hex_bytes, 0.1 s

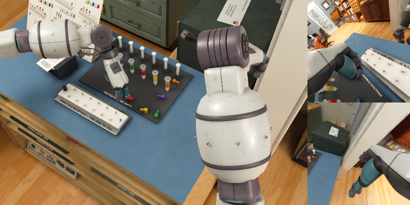R 201 697 546, 0 100 0, 76 0 65, 119, tips 21 -14 152, 30 130 154, 6 130 155. L -160 1111 817, 0 100 0, -56 0 83, 6, tips 21 -44 152, 34 -72 155, 8 -69 153. Base. Camera 1189, -1 82 57, 100 2 0

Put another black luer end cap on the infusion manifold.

80080080080080080000080080080080080080080080080081A7D97FD8037FC718FFF800800800800800800800800800800800800
